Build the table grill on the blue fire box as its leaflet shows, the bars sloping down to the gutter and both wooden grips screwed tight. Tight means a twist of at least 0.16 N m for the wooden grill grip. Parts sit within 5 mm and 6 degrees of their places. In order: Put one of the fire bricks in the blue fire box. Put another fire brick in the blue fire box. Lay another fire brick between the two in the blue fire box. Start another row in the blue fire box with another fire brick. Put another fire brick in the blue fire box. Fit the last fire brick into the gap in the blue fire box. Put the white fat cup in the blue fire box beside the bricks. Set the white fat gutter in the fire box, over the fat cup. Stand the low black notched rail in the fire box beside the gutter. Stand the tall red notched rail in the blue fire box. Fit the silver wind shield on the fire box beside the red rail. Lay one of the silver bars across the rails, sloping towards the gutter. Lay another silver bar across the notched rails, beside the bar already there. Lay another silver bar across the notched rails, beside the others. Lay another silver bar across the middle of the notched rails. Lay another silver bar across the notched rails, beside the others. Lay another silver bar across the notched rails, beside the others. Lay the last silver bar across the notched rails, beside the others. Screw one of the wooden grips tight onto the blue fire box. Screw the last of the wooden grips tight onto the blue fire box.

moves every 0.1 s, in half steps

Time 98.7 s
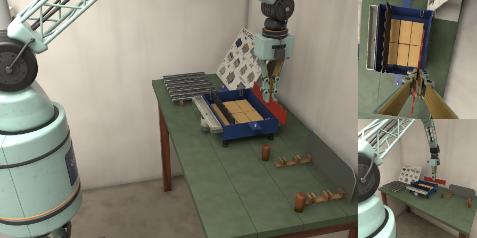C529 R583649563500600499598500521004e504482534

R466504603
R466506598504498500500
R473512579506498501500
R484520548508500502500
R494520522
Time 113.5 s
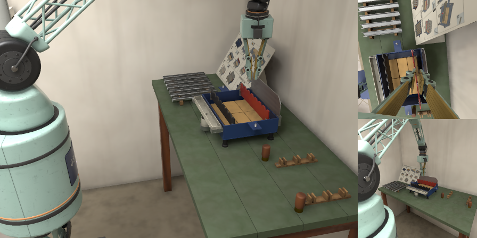C529 R573641604501600500600499491011e496484553

R443520546500536500500
R442522548502536501500
R442522548502536501500
R445524547501536503500
R442524548501536503500
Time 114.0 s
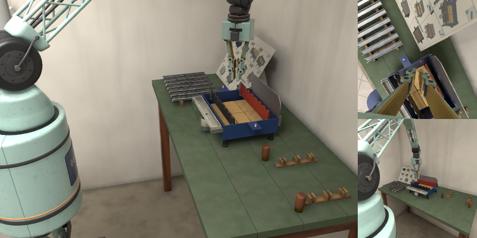C529 R558648617500600500590499457011e489484563

R444522549502536501500
R444522549502536501500
R443524546502536501500
R444524549502536501500
R444522549502536501500
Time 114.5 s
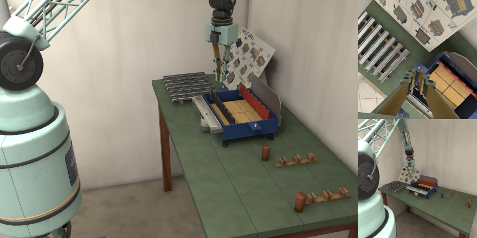C529 R542654630501600500570499428011e482485573

R442522548499536502500
R443524546501534503500
R444526549502534501500
R444532549502536501500
R442536548502536501500
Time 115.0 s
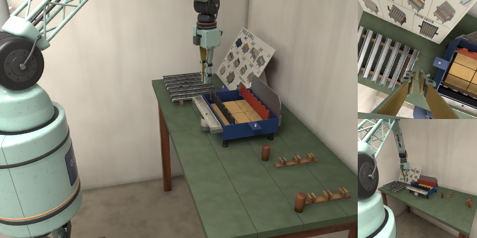C529 R528661642500600499545499411011e475489583

R446544545502534501500
R450554543502532501500
R459558534502526501500
R477554519502514501500
R492536507503506499500
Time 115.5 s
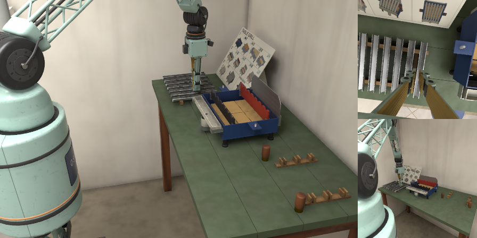C529 R517676652500600499520499402011e471499594

hold
R498502499
hold
hold
R501516498
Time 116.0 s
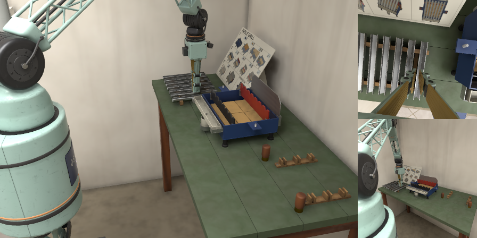C529 R517677652500600500520500402011e471500594

R501532498500498500500
R500538500
R498528499
R500514500
hold
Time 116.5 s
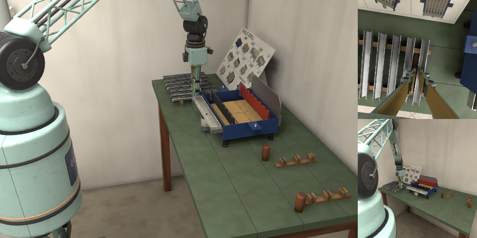C529 R517684652500600500520500402011e473505597

hold
hold
R500500500500500500489
hold
hold
hold
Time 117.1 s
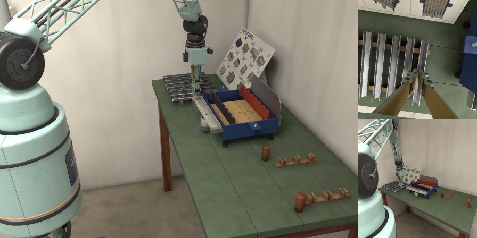C529 R517684652500600499520499402005e473505596

R499498502
R499482502
R500460500
R502438497
R505424491
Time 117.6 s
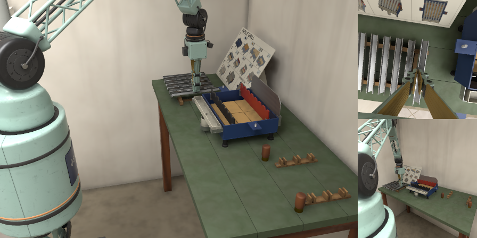C529 R517674651501600500520500402004e471499594

R508416482
R512416472
R521420456
R528426444
R535438428
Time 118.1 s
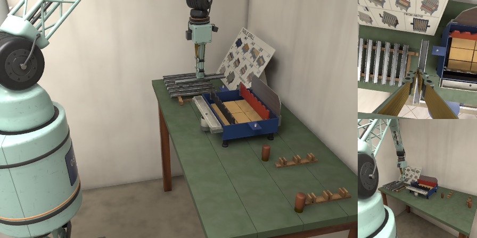C529 R522653640501600501521501402004e469482582

R539452416
R540470410
R542480407
R545492406497498501500
R545496406
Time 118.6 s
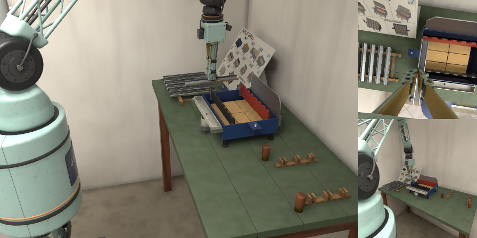C529 R534647615500600501521501402004e475473566

R545496406
R543496405
R544498403
R543498405
R543498405
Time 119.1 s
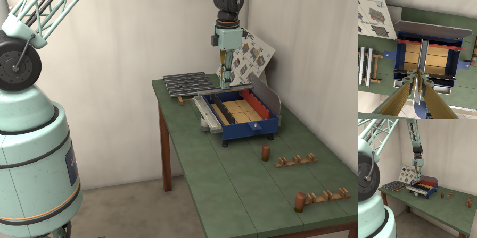C529 R545646590500600501521501402004e484469550

R543496405
R543500405497500498500
R545502406498498496500
R542506411499498495500
R537508420500500493500
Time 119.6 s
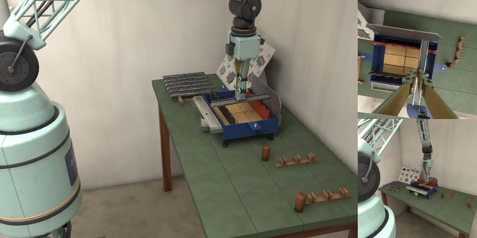C529 R557647565502600502522501403004e491468535

R524516447499502490500
R512522475498500487500
R503516495
R499504502498500496500
hold
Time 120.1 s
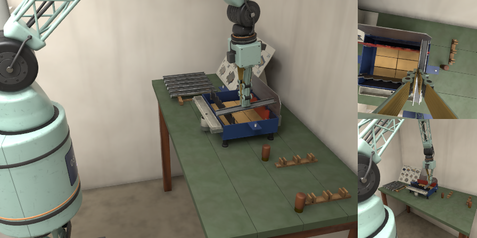C529 R560651559508600502522500403004e493468531

hold
hold
hold
R498502499
R495504497
R495508497
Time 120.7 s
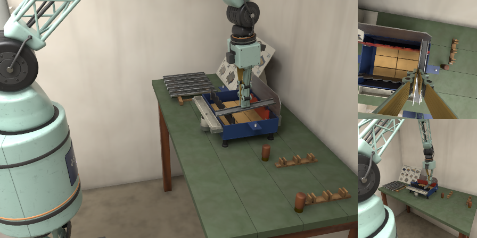C529 R559651559508600502522500403004e493468531

R497508498
R498510499
R498510499
R500510500
R500510500
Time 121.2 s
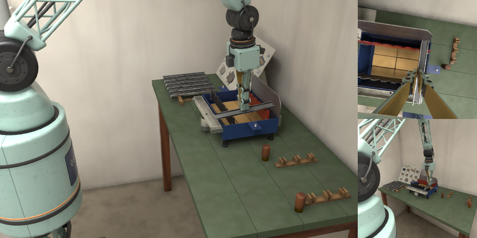C529 R559655559508600502522500402004e495470532

R500510500
R499508502
R499508502
hold
hold
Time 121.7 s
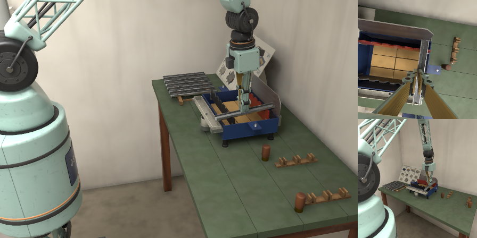C529 R559656559508600501522499402004e496471532

hold
R500498500500500500500
hold
hold
hold
R500502500500500500510
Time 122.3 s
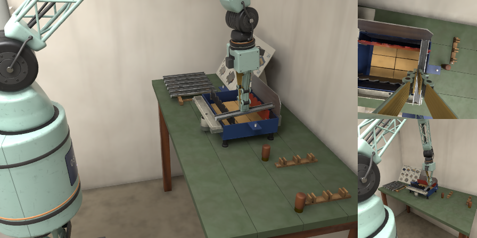C529 R559656559508600501522499402004e495471532

R500502500500500500505
hold
hold
R500498500
R498484503501500503500
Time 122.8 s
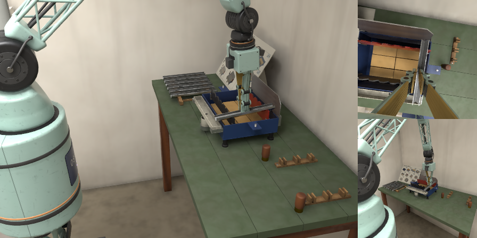C529 R559656559508600501522499402011e495471533

R495470509500500507500
R485466533498500511500
R475470564498500511500
R466482587498502508500
R461494595
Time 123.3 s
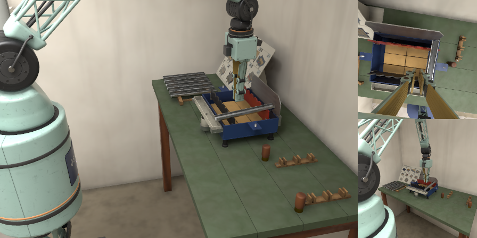C529 R554648571501600500521500402011e491469538

R460504597
R460506597
R459506594
R458510596
R460512597503500502500
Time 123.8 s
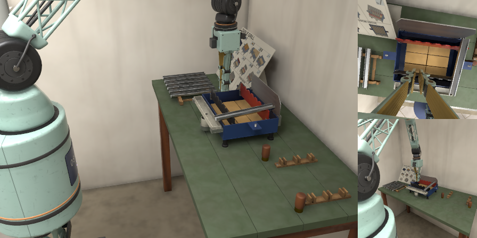C529 R543650597501600499521499402011e483472555

R460512597
R459510594
R458510596
R461512595
R461512595502502501500
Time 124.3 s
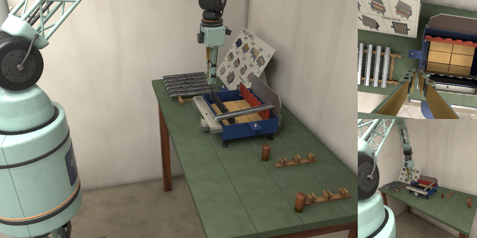C529 R532653623500600499521499402011e476478571

R461510595
R458514596
R460522593
R461528591
R465540588
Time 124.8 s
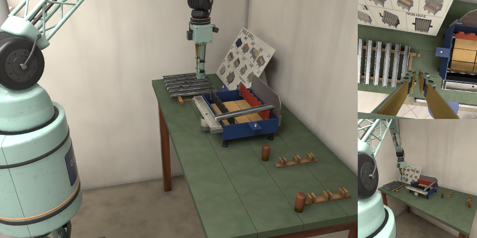C529 R521658649500600498520498402011e469488587

R467550580
R474562561
R482568543
R491562523
R498546508
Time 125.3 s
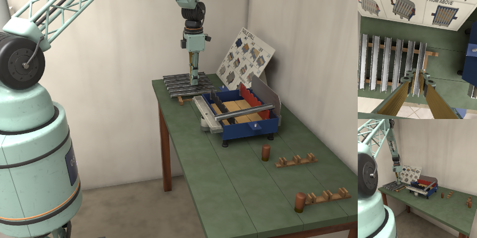C529 R515673664500600498520498402011e467503600

R500526500
hold
hold
hold
hold
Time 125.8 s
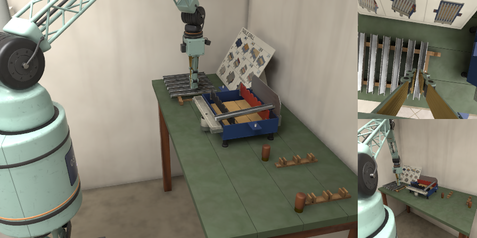C529 R514677664500600499520500402011e468505600

hold
R500516500
R500532500
R500536500500498500500
R498528499
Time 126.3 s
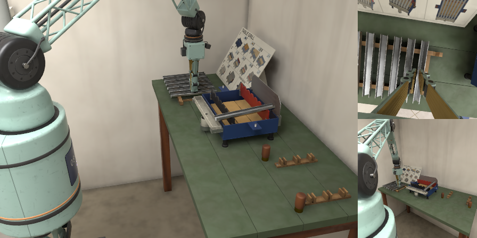C529 R514682664500600499521499402011e469508601

R500514500
hold
hold
hold
R498500499500500500489
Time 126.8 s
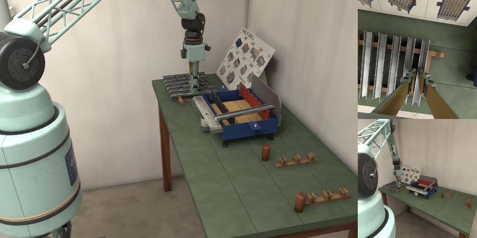C529 R514684664500600500521500402011e469510602

hold
hold
hold
hold
hold
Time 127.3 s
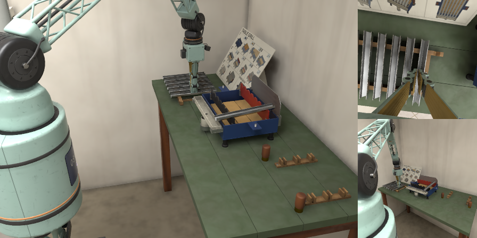C529 R514684663500600499520499402004e469509602

R501498503
R501482503
R501460503
R502436497
R504422489
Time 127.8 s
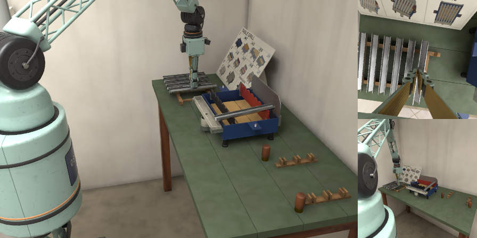C529 R514676664501600500521500402004e468504600

R508416482
R513414470
R522420455
R528426440
R534440425
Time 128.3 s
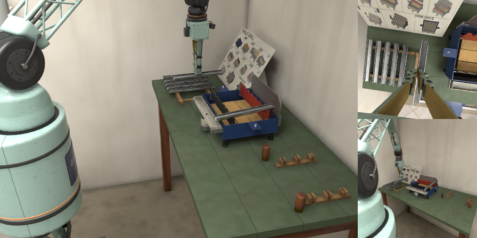C529 R519654654501600501521501402003e467486588

R538454414
R541470408
R543482405497500501500
R544492403
R544494403
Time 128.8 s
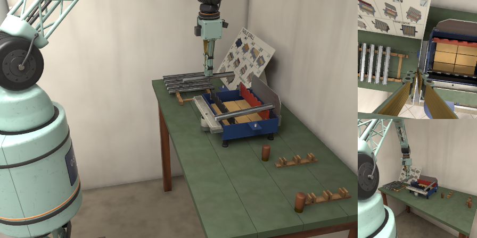C529 R531647626500600501521501402003e473475571

R544496403
R543498402
R543496402
R544496403
R543498402
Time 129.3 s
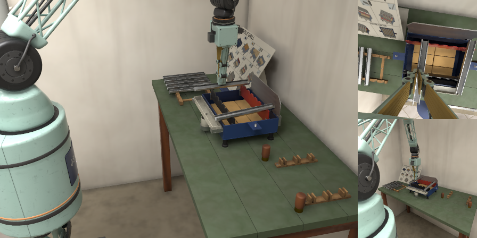C529 R542646602500600501521501402003e481471556

R543500402
R543498402497500498500
R543500405498500496500
R541504408499500495500
R536510417499500495500
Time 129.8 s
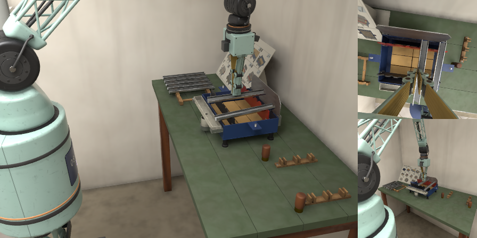C529 R554647574502600502521501402003e489468540

R524516447499500490500
R512522475500500488500
R501514494499500490500
R500504500
hold
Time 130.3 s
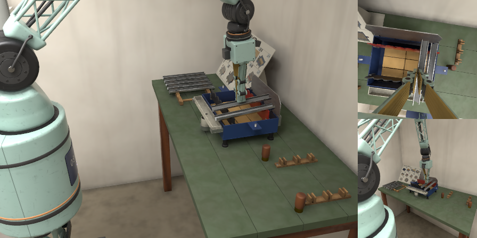C529 R557650568509600502522500402003e491468537

hold
hold
hold
R500502500
R498506499
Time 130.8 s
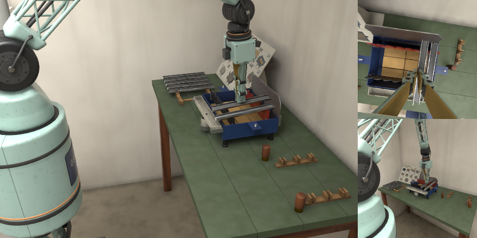C529 R557651568508600502522500402003e491469537

R498510499
R500510500
R500510500
R500510500
R500510500
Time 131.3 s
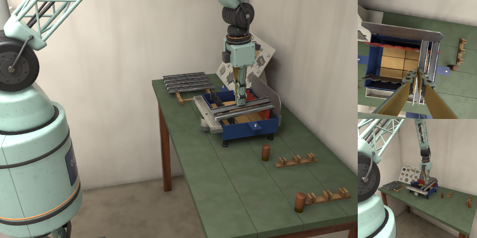C529 R557654568508600502522500402003e493470538

R500510500
R500508500
R500508500
R499506502
hold
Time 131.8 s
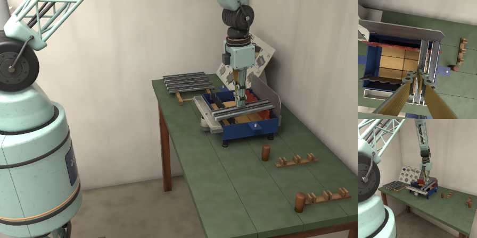C529 R557656568508600502522500402003e493472538

hold
R500498500500500500500
hold
hold
hold
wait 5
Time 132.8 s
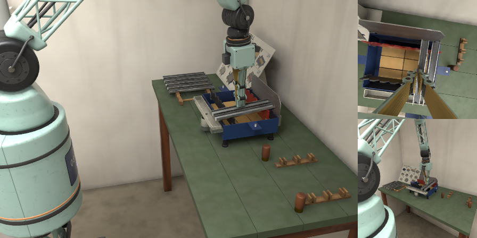C529 R557656568508600501522500402003e493472538

R500500500500500500510
R500500500500500500505
hold
hold
hold
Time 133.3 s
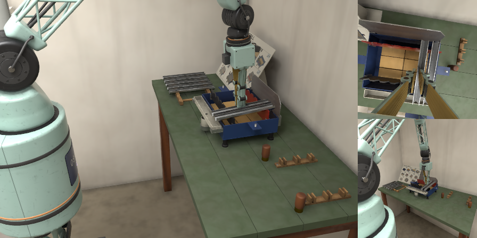C529 R557656568508600501522500402011e493472538

hold
R499494502499500502500
R497476505499500506500
R490466522499500509500
R477468556499500509500
R466480587498500508500
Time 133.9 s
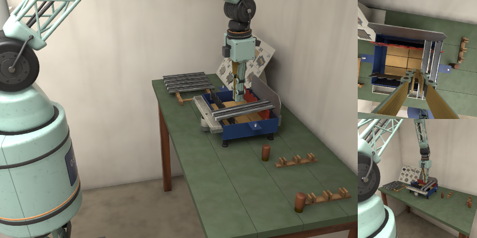C529 R554650574503600501522501402011e490470540

R459494599497500505500
R457504602500500504500
R456510604
R458514605
R456516604502502501500
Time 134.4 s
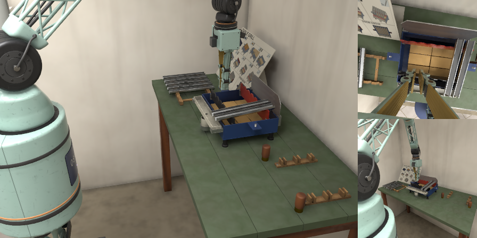C529 R543650602500600499521499402011e483474558

R456514604
R457514602
R457516602
R458516605
R456516604
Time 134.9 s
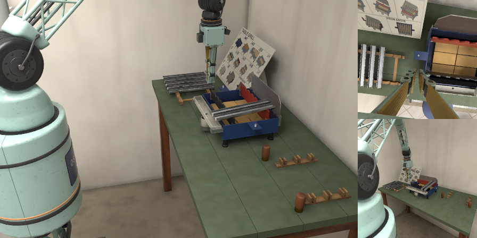C529 R531654630500600498521498402011e476482576

R457514602
R458516600
R459520603
R460526601504502500500
R459534599
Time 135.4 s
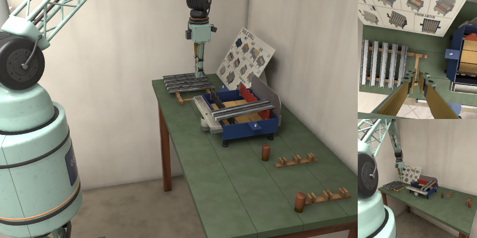C529 R519659658500600498520498402011e468493592

R462546589
R469560577
R477566556
R488558528
R497542510
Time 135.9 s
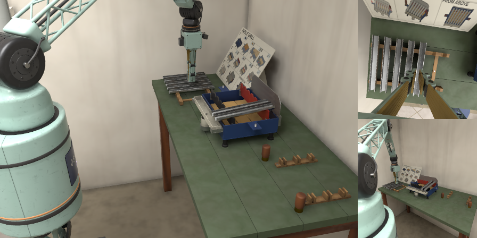C529 R512674675499600498520498402011e464509605

hold
R501506498
hold
hold
R500500500
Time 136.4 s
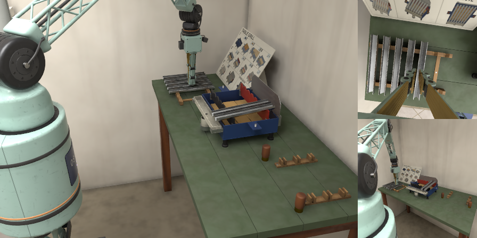C529 R512677675500600500520500402011e465510605

hold
R502514501
R502530501
R500536500
R500530500
